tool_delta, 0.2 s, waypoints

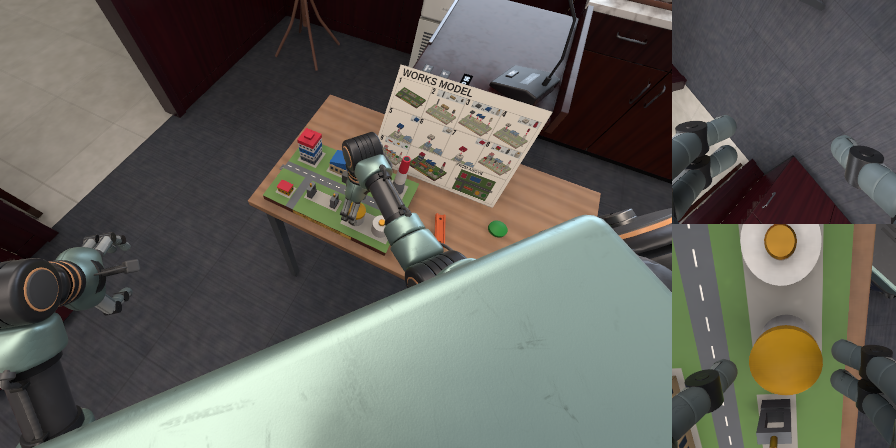R 60 740 440, 1 100 1, -47 2 -88, 65, tips 0 -42 145, 12 41 146, -12 41 146. L -388 525 180, -18 89 42, 19 45 -87, 66, tips 0 42 145, 12 -41 147, -12 -41 147. Base. Camera 830, 0 89 46, 100 0 0

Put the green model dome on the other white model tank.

R505499485500500500501t500500500i500501500m500500500 L500500500500500500501t500501500i500499500m500500500
